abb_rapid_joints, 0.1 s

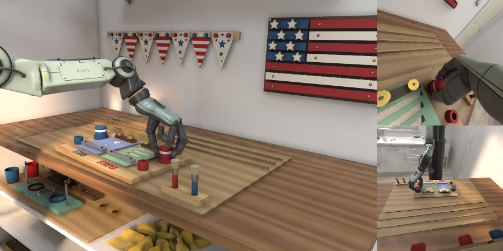R joints -17 2 89 -31 -69 58, 573 55 62, 1 -1 -100, 81 -58 2, 33, tips 19 29 149, 31 81 150, 8 81 150, -14 51 68. Torso joints 811. Base. Camera 192 -825 380, 45 86 -24, 89 -45 2
MoveAbsJ [-16.6,2.3,88.7,-31.4,-68.8,58.1], vmax, fine, tool0;
g_MoveTo 33.2;
Set_thumb [19.0,29.0,148.6];
Set_index [30.7,81.2,149.9];
Set_middle [8.3,81.4,149.7];
Set_ring [-13.6,51.4,67.5];
Set_torso [811.0];
Set_base [0.0,0.0,0.0];

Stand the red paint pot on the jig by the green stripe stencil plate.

MoveAbsJ [-16.6,2.3,88.7,-31.5,-68.7,58.1], vmax, fine, tool0;
g_MoveTo 18.5;
Set_thumb [19.0,32.5,148.1];
Set_index [30.7,79.2,149.4];
Set_middle [8.3,79.9,149.2];
Set_ring [-13.5,51.2,67.2];
Set_base [-0.1,0.0,0.0];
